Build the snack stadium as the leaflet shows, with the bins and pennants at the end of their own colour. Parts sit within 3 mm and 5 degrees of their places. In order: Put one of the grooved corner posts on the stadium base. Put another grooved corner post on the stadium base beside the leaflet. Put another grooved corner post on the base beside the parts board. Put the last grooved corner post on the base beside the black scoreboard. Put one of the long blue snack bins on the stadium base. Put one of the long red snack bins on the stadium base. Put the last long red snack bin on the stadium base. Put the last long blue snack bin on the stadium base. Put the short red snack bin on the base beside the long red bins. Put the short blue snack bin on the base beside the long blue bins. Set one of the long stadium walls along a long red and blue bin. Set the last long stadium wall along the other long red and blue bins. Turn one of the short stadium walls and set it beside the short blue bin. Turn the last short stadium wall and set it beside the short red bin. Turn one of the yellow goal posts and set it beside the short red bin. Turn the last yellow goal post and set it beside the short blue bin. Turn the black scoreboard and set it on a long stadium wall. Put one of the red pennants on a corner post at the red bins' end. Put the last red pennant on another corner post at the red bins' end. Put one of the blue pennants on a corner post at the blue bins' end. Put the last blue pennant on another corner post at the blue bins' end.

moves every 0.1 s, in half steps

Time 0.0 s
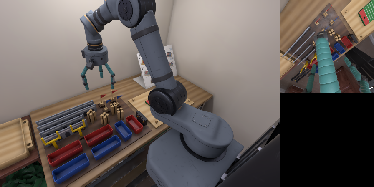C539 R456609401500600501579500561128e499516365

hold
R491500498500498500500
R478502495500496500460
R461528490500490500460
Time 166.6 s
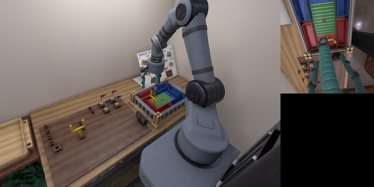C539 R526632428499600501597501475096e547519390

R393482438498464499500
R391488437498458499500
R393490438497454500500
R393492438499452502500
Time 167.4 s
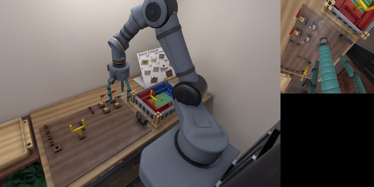C539 R478629400500600500589500545096e518517376

R394500436500450500500
R393500438499450502500
R393500438499452502500
R394502439499454502500e431530470
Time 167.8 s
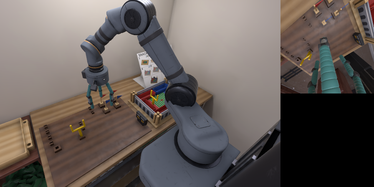C539 R457629388501600500570500572096e501521369

R393506438499458502500
R394508439500462503500
R396514441500468503500
R405522445502474501500
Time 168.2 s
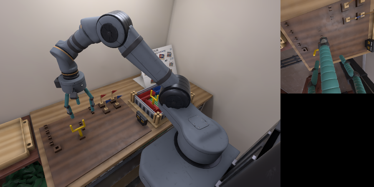C539 R432631373501600500544500590096e484530362

R436534464502484501500
R470538483500492503500
R491524498
hold
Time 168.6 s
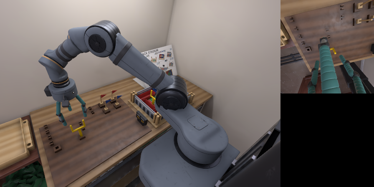C539 R425637370500600500538500592096e475536359

hold
hold
R500524500
R500546500
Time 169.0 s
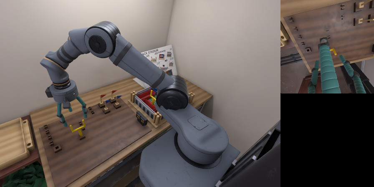C539 R425641370500600500538500592096e475537359

R500552500
R500546500
R500536500
R500524500
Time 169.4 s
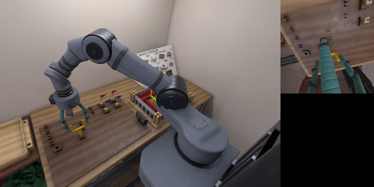C539 R425650370500600500538500592096e472542360

R500512500
hold
hold
R500498500500498500480
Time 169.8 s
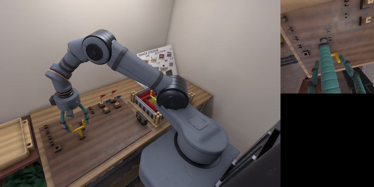C539 R425651369500600500538500592096e472543360

hold
hold
hold
hold
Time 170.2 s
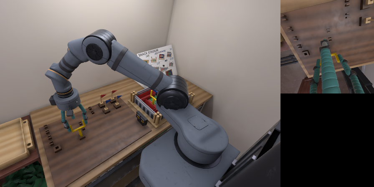C539 R425651370500600500537500593082e472543360

hold
R500500500500500500494
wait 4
R500484500
R502466501
R512454508500502500500
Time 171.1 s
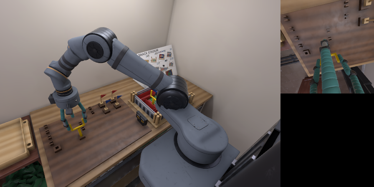C539 R425647370500600500537500593081e473541360

R527448518498506499500
R556448537498512499500
R584452553500516497500
R599458563498520499500
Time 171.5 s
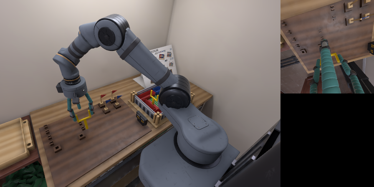C539 R436636377499600500545500589081e484531364

R603462564498524499500
R603468564500528497500
R603470564500530497500
R603472567500532497500e583474531
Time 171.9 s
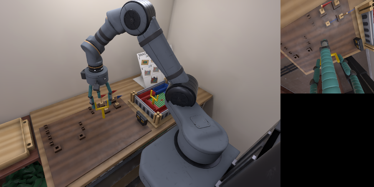C539 R459628391499600500562501579081e503521371

R603474567500534497500e583478529
R606474566498534499500
R605474565498536499500
R602474565501538498500
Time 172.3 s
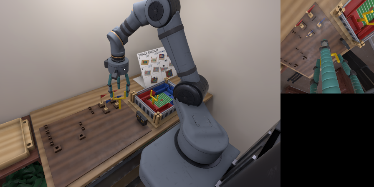C539 R482623405499600499580501560081e521516377

R602476565501538498500
R605478565500538497500
R605478568500538497500
R602480568500538500500
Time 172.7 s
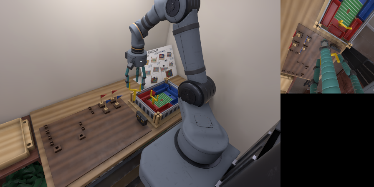C539 R505617420500600500594500534081e536514381

R603482567500538500500
R606482566501538498500
R606484566501536498500
R603488567501536498500
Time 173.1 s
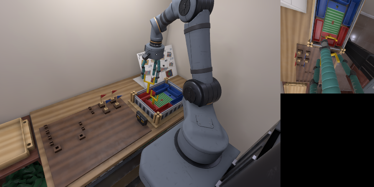C539 R528613434499600500600501506081e549514386

R605494568501534498500
R605500568501532498500
R605506568501530498500
R605516568501528498500
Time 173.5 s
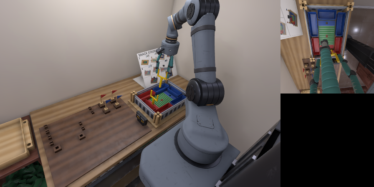C539 R551613449499600499598500481081e559519395

R602528565501524498500
R591552559503520500500
R579574552503516500500
R557594538504510498500
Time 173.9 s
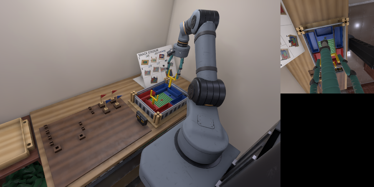C539 R572624461499600499594500465081e569531407

R533604523504506498500e526558535
R512588510
R502560504
R497530500
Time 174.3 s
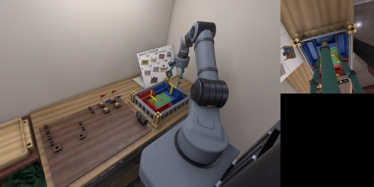C539 R577642465500600500593500463081e573542413

R496510499
hold
hold
hold
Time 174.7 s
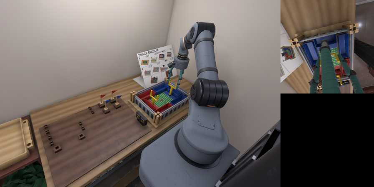C539 R576643465500600500593500463081e573542413

R500504500
R503508500
R503512500
R500512500
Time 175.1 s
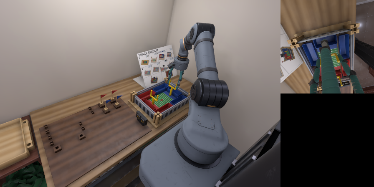C539 R577645465500600500593500463081e573543413

R500512500
R500510500
R500510500
R500510500
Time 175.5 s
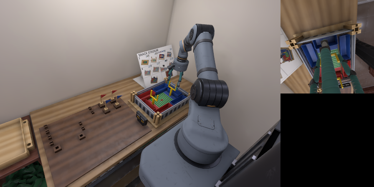C539 R577648465500600500593500463081e573544414

R500512500
R500512500
hold
hold
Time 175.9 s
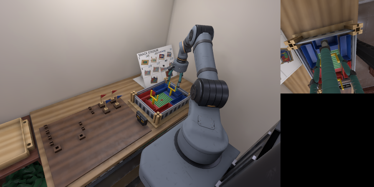C539 R577649465500600500593500463081e573545415

R500502500500500500515
hold
hold
hold
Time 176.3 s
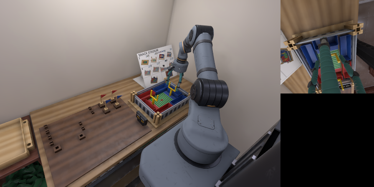C539 R577649465500600500593500463097e573545415

hold
hold
R500476500
R497450497
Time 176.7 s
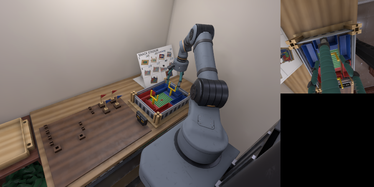C539 R577646465500600501593501463097e573544414

R481430479
R462426458
R441446437
R425472418498500499460
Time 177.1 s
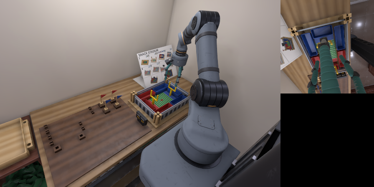C539 R567633454500600501593501463096e569530405

R419490410498500499460
R417498409497502500460
R419502410497502500460
R420506412497500500465e461472456
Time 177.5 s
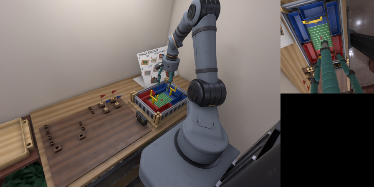C539 R549633435500600502593500462071e559519393

R420508409
R422510410497502500500
R420512412
R420514412
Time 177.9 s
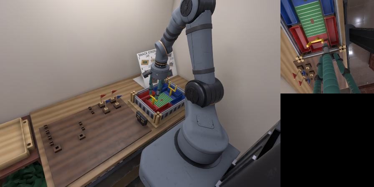C539 R532635415500600501592500462049e549514385

R422518413497500500500
R423524414
R431540421e434514488
R441552434e440530496
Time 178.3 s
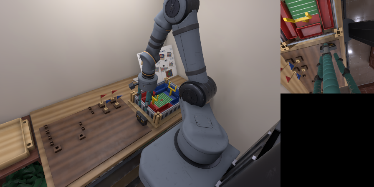C539 R515642397501600501592500462049e534514379

R465554460e454536508
R489546485e473536516
R498526499e487520515
R500508500e498506506
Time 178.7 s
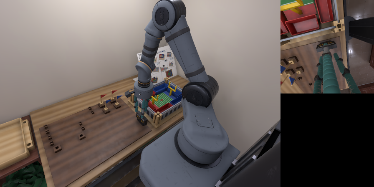C539 R512650394500600500592500461049e526521382

Re506502500
hold
hold
hold
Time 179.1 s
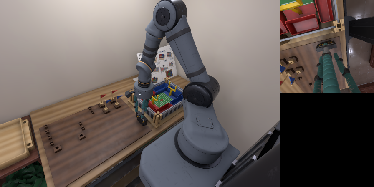C539 R512650394500600500592500462049e527521381

hold
R500524500
R501548498
R500552500e480542520
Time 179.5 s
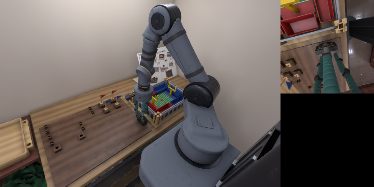C539 R512657393500600500592500462049e524525384

R499544502e492540512
R503534500e494532510
R501524498
R499512502
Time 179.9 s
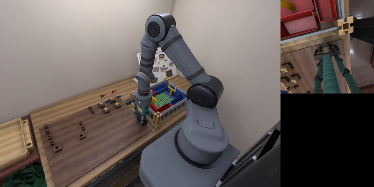C539 R512664394500600500592500462049e521532387

hold
hold
R501500498500500500473
hold
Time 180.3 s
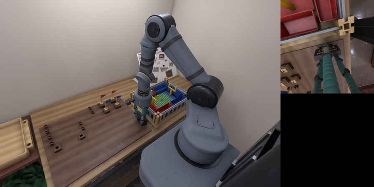C539 R512664394500600500592500462047e521533387

hold
hold
hold
hold
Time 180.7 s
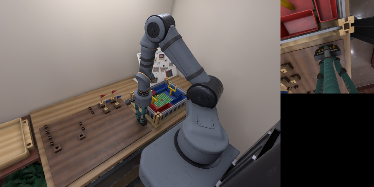C539 R512664394500600500592500462029e521533387

hold
R500498500500500500492e505500497
Re505500497
hold
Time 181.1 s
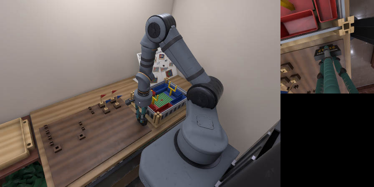C539 R512664394500600500592500462029e522533386

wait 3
R500500500
hold
hold
R499474502
R500444503500498500500
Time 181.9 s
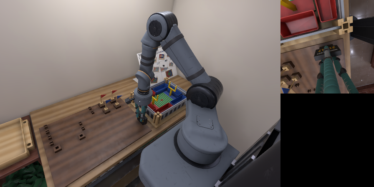C539 R512660394500600500592500462029e523531386

R504414508500496500500
R506394521498492499500
R512390544498482499500
R520402566498470499500
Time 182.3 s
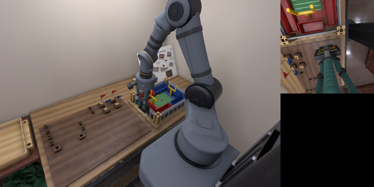C539 R514638401499600500596501472029e536517378

R526426587498454499500
R528448603500442500500
R530468607500434500500
R531482602503432500500
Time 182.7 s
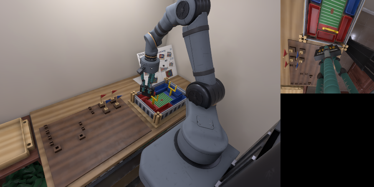C539 R521627422500600499599500516029e545516383

R529492598503430500500
R528496594502432501500
R528500594502432501500
R528504597503430500500
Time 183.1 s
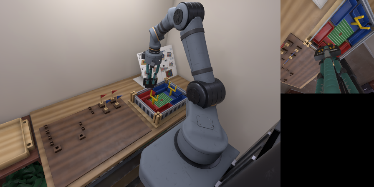C539 R527626443500600499578501563029e547523395

R530510604503430500500
R530520610502434501500
R530542604502446501500
R527560589504460501500
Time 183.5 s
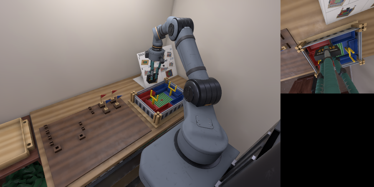C539 R534633465500600498543502590029e547539411

R516564555506476500500
R505552522
R499528504
R500508500
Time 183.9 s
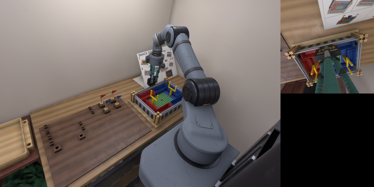C539 R535642470501600500537500593029e547548416

hold
hold
R498500499
R498504499502500501500
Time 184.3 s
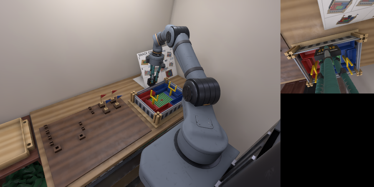C539 R535642470500600500537500593029e547548416

R500508497
R501510498502500501500
R500512500
R500512500
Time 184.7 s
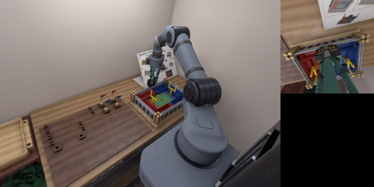C539 R535645470500600501537499593029e548548416

R500510500
R500510500
R500512500
R500512500
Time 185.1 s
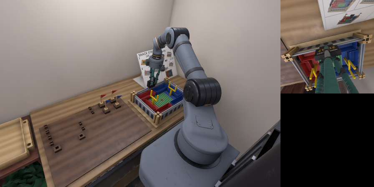C539 R535647470500600501537499593029e548550417

R500510500
R500510500
R500510500
hold
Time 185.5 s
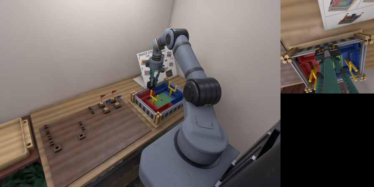C539 R535650470500600501537499593029e548551417

hold
hold
R500500500500500500516
hold
hold
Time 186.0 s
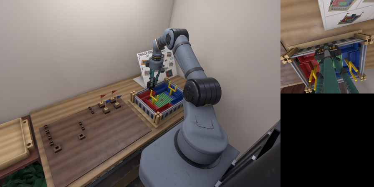C539 R535650470500600501537499593034e548551417

hold
hold
hold
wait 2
R500476500
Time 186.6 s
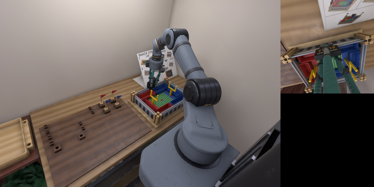C539 R535650470500600501537499593045e547551417

R496452499
R471434488500504500500
R443434475499510502500
R413452463498516499500
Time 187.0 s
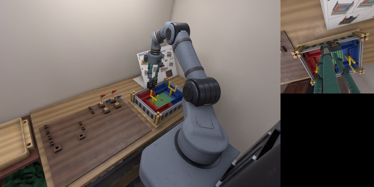C539 R529637467499600502540499592045e545543413

R397476455498522499500e444480473
R390490451498526499500
R394494452498530499500
R391496452498532499500
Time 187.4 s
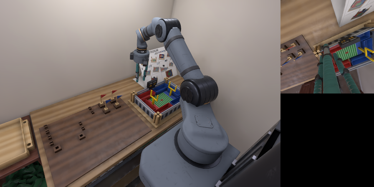C539 R506633457500600501557499582045e531539407

R388498453500532500500
R390500451499534502500
R392502451499534502500
R393504454500532500500
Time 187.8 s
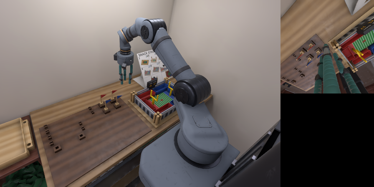C539 R482633447500600501576500565045e515540402

R390504454500532500500
R391506452500530500500
R391510452500526500500e427536475
R397518455500522500500
